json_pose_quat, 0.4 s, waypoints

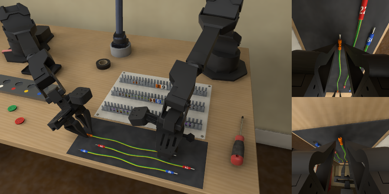R 523 33 16, 18 54 -83, -97 23 -6, 19. L 552 286 13, -1 -8 -100, 99 -13 0, 16. Camera 941 306 566, -74 -15 -66, -18 98 -2
{"right": {"position": [0.523, 0.033, 0.016], "rotation": [0.248, -0.600, 0.744, 0.160], "gripper": 0.019}, "left": {"position": [0.552, 0.286, 0.013], "rotation": [0.025, 0.750, 0.661, -0.028], "gripper": 0.016}}

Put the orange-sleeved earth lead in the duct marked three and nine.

{"right": {"position": [0.523, 0.034, 0.016], "rotation": [0.250, -0.598, 0.744, 0.162], "gripper": 0.001}, "left": {"rotation": [0.025, 0.751, 0.660, -0.028], "gripper": 0.001}}
